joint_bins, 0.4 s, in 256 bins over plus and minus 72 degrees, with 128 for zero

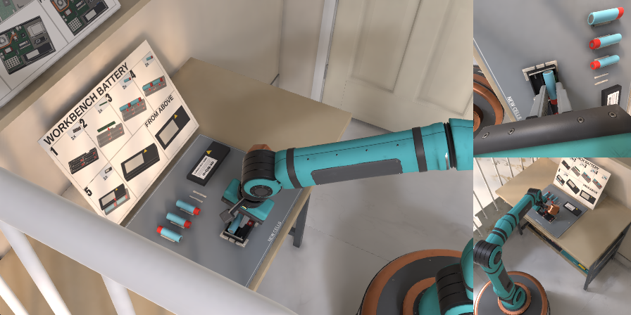R joints -19 -1 112 -7 56 115, 652 178 868, 26 -2 -97, 97 -5 26, 17. Camera 351 826 1940, 28 -59 -76, -91 -42 0

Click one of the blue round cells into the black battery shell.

128 128 128 128 128 128 0
